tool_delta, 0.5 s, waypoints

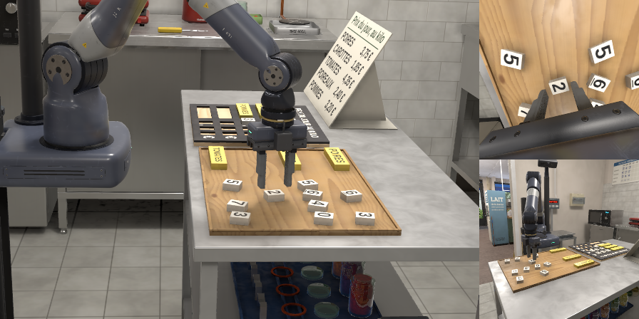R 93 545 1522, 0 100 0, 95 0 30, 46. Base. Camera 594, 1 31 95, 100 -4 0

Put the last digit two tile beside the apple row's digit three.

R500499519 B500500500
